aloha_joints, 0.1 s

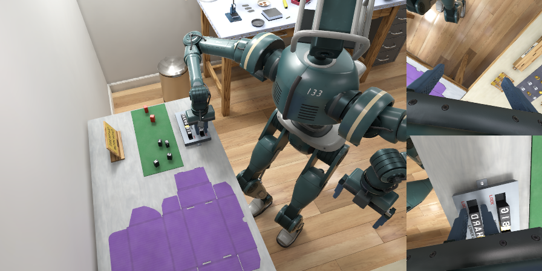R joints 49 76 -63 134 -106 87 -9, 308 -286 31, 0 0 -100, 90 -43 0, 26. L joints 15 109 4 128 117 -94 37, 292 356 240, 0 0 -100, 0 100 0, 110. Torso joints 393. Base. Camera 835 390 1031, -40 -50 -77, -75 66 -4
[0.264, 1.907, 0.075, 2.233, 2.042, -1.634, 0.646, 1.00, 0.853, 1.323, -1.104, 2.338, -1.849, 1.516, -0.149, 0.24, 0.393, 0.000, 0.000, 0.000]

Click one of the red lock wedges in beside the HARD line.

[0.267, 1.905, 0.072, 2.233, 2.041, -1.635, 0.646, 1.00, 0.876, 1.329, -1.084, 2.350, -1.814, 1.543, -0.146, 0.29, 0.393, 0.000, 0.000, 0.000]
